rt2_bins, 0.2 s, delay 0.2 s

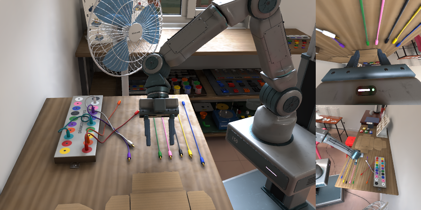R 569 57 46, 24 66 -71, -94 34 0, 54. Camera 869 646 545, -38 -78 -50, -90 43 2

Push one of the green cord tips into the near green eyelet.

0 128 127 123 128 128 130 210
